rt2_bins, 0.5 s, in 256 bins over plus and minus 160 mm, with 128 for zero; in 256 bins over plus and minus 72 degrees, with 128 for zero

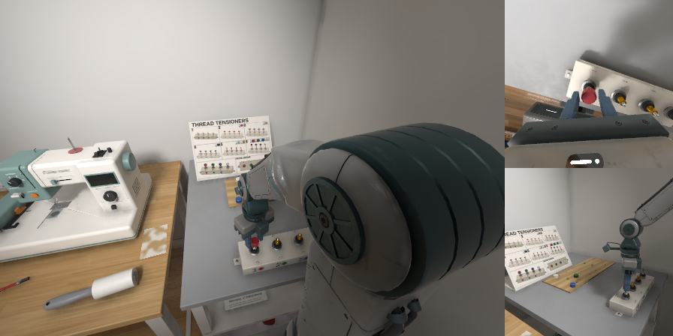R 363 32 100, 0 0 -100, 38 -92 0, 36. Base. Camera 9 128 633, 79 -20 -57, -25 -97 0

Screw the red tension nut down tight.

0 128 128 128 128 128 219 172 128 128 128
